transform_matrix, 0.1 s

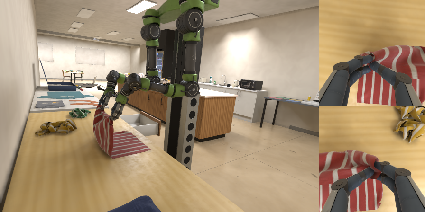R 468 -150 1022, 42 -6 -91, 0 -100 6, 0, tips 0 -4 140, 12 7 144, -12 6 143. L 469 97 1021, 42 5 -91, -1 -100 -5, 0, tips 0 4 141, 12 -7 144, -12 -6 144. Base. Camera 784 1032 1309, -54 -81 -21, -84 54 7
right matrix: 0.907 -0.003 0.420 0.468 0.022 -0.998 -0.056 -0.150 0.420 0.060 -0.906 1.022; gripper: 0.000; thumb: 0.000 -0.004 0.140; index: 0.012 0.007 0.144; middle: -0.012 0.006 0.143
left matrix: 0.907 -0.006 0.421 0.469 -0.027 -0.999 0.046 0.097 0.420 -0.053 -0.906 1.021; gripper: 0.000; thumb: 0.000 0.004 0.141; index: 0.012 -0.007 0.144; middle: -0.012 -0.006 0.144
base: 0.000 0.000 0.000

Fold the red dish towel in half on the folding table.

right matrix: 0.929 -0.009 0.370 0.428 0.014 -0.998 -0.060 -0.151 0.370 0.061 -0.927 0.989; thumb: 0.000 0.012 0.131; index: 0.012 -0.008 0.137; middle: -0.012 -0.008 0.136
left matrix: 0.929 -0.008 0.371 0.429 -0.027 -0.999 0.045 0.097 0.370 -0.052 -0.927 0.990; thumb: 0.000 -0.013 0.131; index: 0.012 0.009 0.137; middle: -0.012 0.009 0.136
